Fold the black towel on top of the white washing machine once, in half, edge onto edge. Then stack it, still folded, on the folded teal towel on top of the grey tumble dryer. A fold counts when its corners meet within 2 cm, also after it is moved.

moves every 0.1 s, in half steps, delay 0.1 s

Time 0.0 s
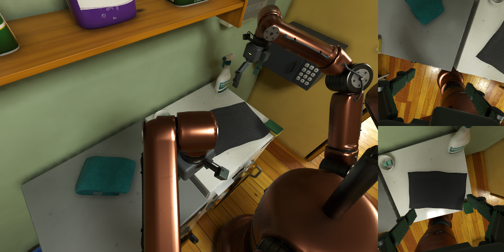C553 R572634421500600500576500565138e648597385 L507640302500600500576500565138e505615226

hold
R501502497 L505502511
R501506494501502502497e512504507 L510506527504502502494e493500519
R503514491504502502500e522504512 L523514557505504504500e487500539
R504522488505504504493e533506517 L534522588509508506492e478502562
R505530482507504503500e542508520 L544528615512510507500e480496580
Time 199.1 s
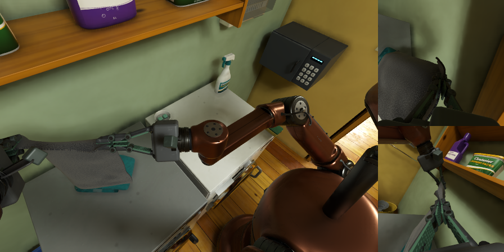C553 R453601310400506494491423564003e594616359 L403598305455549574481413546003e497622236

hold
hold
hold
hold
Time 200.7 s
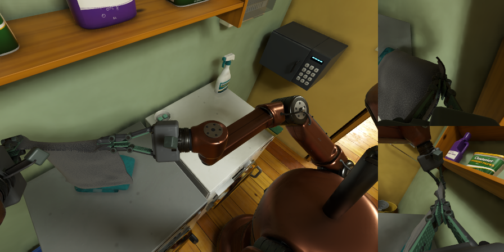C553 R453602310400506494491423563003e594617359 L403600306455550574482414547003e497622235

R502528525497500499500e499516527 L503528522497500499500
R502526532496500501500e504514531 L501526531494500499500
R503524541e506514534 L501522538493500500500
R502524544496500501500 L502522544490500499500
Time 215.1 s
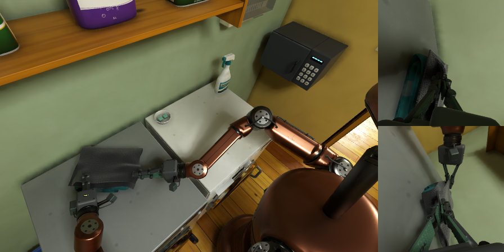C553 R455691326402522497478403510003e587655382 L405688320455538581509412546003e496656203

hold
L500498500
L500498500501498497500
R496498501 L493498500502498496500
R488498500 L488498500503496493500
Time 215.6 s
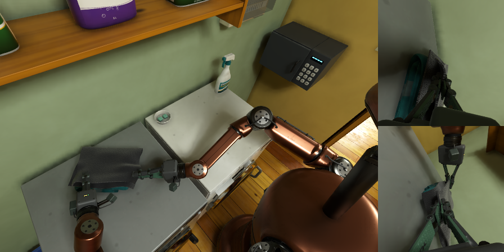C553 R455691326402522497478403510003e587655382 L405688320455538581508412546003e496656203

R481498500 L483498499503496493500
R481498500 L481498500505496492510
R486498500501500502500 L485492503503496493507
L493490504504498495515
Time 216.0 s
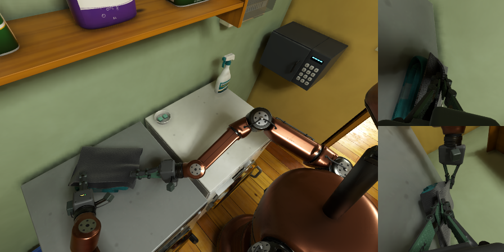C553 R453691326402522497478403510003e586656380 L402688320455538581504411545007e495658204

L497486507501498497500
L500484507502498499520
L500484507501498497500
L502484506501498497518
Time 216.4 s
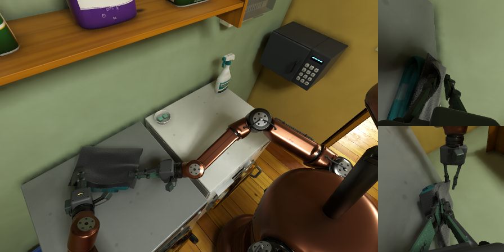C553 R452691326402521497478403509003e586657380 L401686321455538581502410544026e494659206

L502484506
L499484506502500499500
L489488505502500499500
L478492503
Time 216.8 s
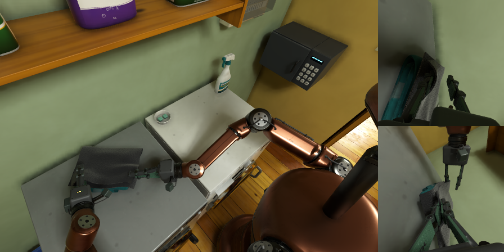C553 R452691326402521497479403509003e586657380 L401684322455538580501410543040e493658206

L468496502502500499500
L461498499
L460498497
L460498497503498501503
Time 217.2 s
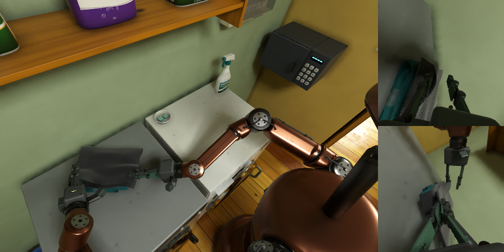C553 R452691326402521497478403509003e586657380 L396683322455538581500410543040e491661209

L460498497
L458498499
L457498497
L458498499503500501500
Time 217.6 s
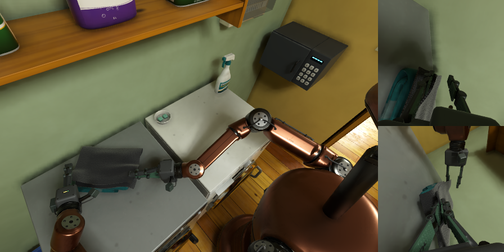C553 R452691326402521497478403509003e586657380 L390684322455537581500409542043e489665213

L457498497
R503498501500500500500 L458498499
L458498499
L460498497
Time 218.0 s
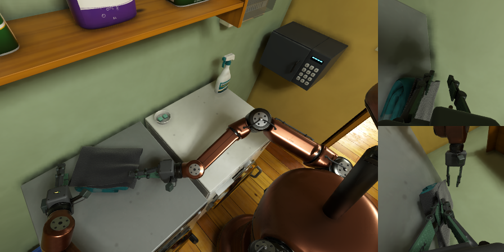C553 R452691326402521497478403509003e586657380 L383683322455536582500409541043e486669218

L460498497503498501500
L462498496
L473498499
hold
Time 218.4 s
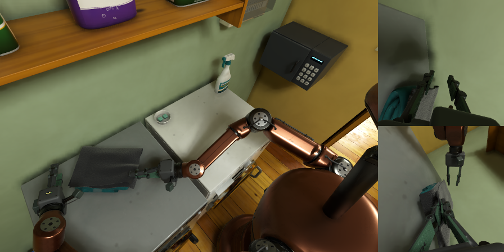C553 R452691326402521497478403509003e586657380 L377684321454535582500408540043e484673224

hold
hold
hold
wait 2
R502502496503500501500e497490492 L502488499
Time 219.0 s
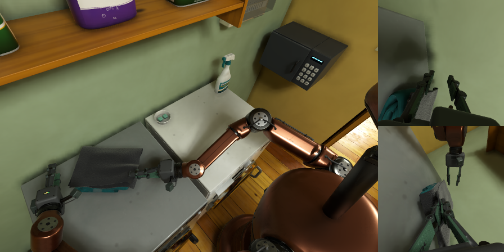C553 R452691326402521497478403510003e586657380 L376683321454535582500408540043e483673227

R503504493506500498500e498484489 L502476499
R505504490509500499500 L502460499
R507502488509500499510 L503448498
R505500492507500500506 L505442492
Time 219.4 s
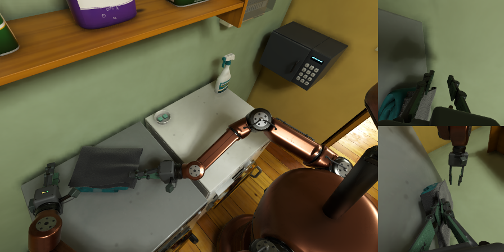C553 R452691325402522497478403507003e585655379 L376680321454535582500408539043e483672227

R502496496504500499510 L510442482499500498505
R500492500 L515446469498498497500
R500488500500500500514 L523450454497496492506
R500486500 L529460445497496492500
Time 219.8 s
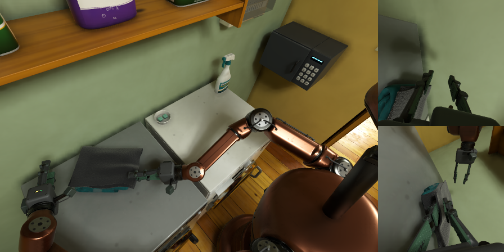C553 R452691324403522498478403504017e585654378 L377672318454536581499408540049e483668226

R498486501500500500510 L530466437496494491503
R498488501 L533472433496496491500
R500490500500500500505 L533472430498496489500
R507494500 L533472430498496489500
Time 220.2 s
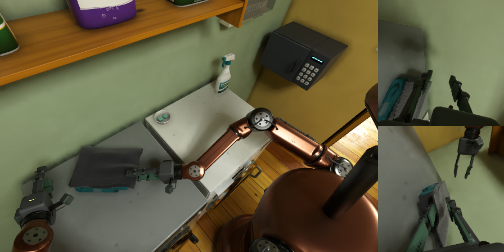C553 R452689324403522498478403504031e585653377 L381667309453540579493409542054e487662218

R517500501 L533474430498496489505
R526504500 L533474430496496491500
R530508502500500500505 L534474432496496491504
R533506502 L536474431496494491500
